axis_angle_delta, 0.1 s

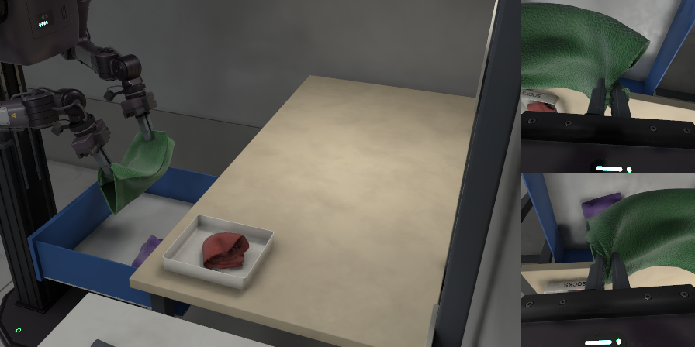R 332 -112 939, 34 15 -93, -16 98 10, 9. L 331 99 937, 34 -14 -93, 1 99 -14, 7. Base. Camera 1222 -1265 1737, -32 80 -50, 93 37 0

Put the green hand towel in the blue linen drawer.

right position: -0.5 0.1 -1.2; rotation: -0.31 0.95 0.00 1.6; gripper: 0.6
left position: -0.5 0.1 -1.2; rotation: 0.30 0.95 0.00 1.6; gripper: 0.4
base: 0.0 0.0 0.0
